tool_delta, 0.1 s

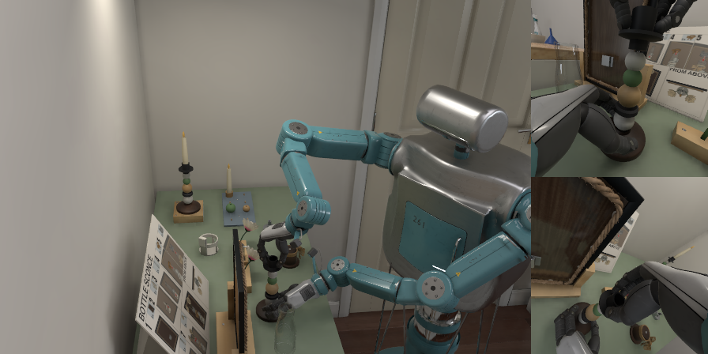R 35 880 1121, 0 100 0, -84 0 55, 25, tips 16 27 124, 25 66 126, 7 67 125. L 36 1038 1121, -73 62 28, 45 12 88, 54, tips 16 -12 125, 21 -81 125, 4 -81 125. Base. Camera 1068, 1 48 88, 100 -2 0

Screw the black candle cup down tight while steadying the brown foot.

R501501501501501453506t500496500i500505500m500504500 L490500505500498499501t493502500i500500500m498501500 B500500500
